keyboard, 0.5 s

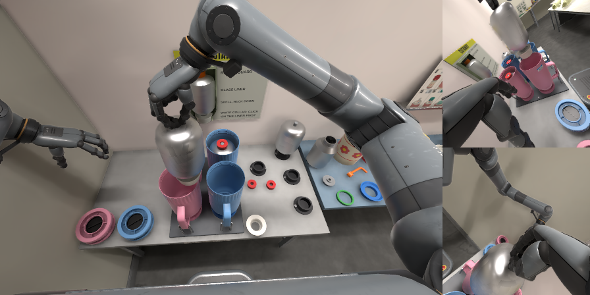R -102 302 310, -3 100 -1, -96 -3 -27, 7, tips 17 35 123, 25 58 124, 6 57 124, -13 42 57. L -428 491 332, 0 100 1, -93 0 -37, 96, tips 17 13 122, 29 -106 123, 6 -107 125, -18 -107 121. Base. Camera 868, 0 79 61, 100 0 0

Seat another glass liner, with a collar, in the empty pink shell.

R> a38 f1 s3 q3 x7
